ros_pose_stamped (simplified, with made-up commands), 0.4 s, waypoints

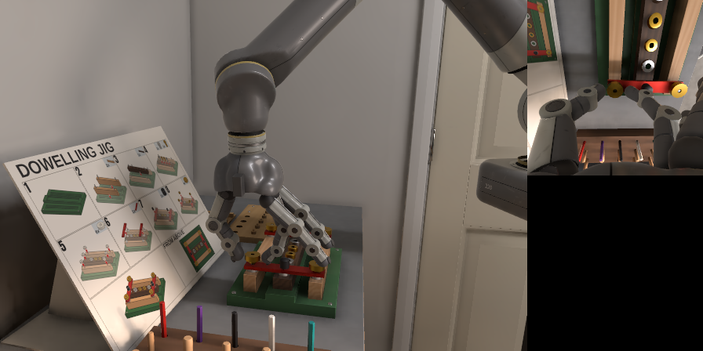R 617 -22 947, -7 -6 -100, -91 42 3, 30, tips 0 -28 175, 30 123 158, 0 26 178, -30 122 159. Base. Camera 743 673 1243, -20 -95 -23, -98 20 2
pose: {position: {x: 0.6168, y: -0.0224, z: 0.9473}, orientation: {x: 0.538, y: -0.841, z: 0.010, w: 0.045}}
gripper: {position: 0.0300}
thumb: {thumb_x: 0.0000, thumb_y: -0.0275, thumb_z: 0.1753}
index: {index_x: 0.0303, index_y: 0.1226, index_z: 0.1583}
middle: {middle_x: 0.0000, middle_y: 0.0258, middle_z: 0.1782}
ring: {ring_x: -0.0303, ring_y: 0.1222, ring_z: 0.1588}
base: {forward: 0.0000, left: 0.0000, turn_left: 0.000}

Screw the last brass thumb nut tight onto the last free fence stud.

pose: {position: {x: 0.6164, y: -0.0243, z: 0.9473}, orientation: {x: 0.539, y: -0.842, z: -0.013, w: 0.011}}
gripper: {position: 0.0304}
thumb: {thumb_x: 0.0000, thumb_y: -0.0270, thumb_z: 0.1752}
index: {index_x: 0.0303, index_y: 0.1243, index_z: 0.1579}
middle: {middle_x: 0.0000, middle_y: 0.0262, middle_z: 0.1783}
ring: {ring_x: -0.0303, ring_y: 0.1244, ring_z: 0.1572}
base: {forward: 0.0002, left: 0.0000, turn_left: 0.000}
